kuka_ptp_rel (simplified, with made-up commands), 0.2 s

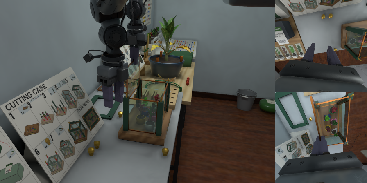R joints 92 11 -113 99 -66 -1 88, 418 -16 298, 0 2 -100, -100 1 0, 3. L joints 87 51 -118 108 -61 -10 -56, 410 287 247, 0 0 -100, -35 -94 0, 42. Torso joints 660. Base. Camera 182 961 571, 20 -90 -38, -97 -23 3

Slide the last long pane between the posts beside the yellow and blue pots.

R: PTP_REL {A1 -2.62, A2 -1.51, A3 -1.53, A4 -3.10, A5 1.10, A6 -1.50, A7 -1.38}
R: GRIP(0.4)
L: PTP_REL {A1 -0.03, A2 -0.06, A3 0.02, A4 -0.01, A5 0.02, A6 0.00, A7 0.05}
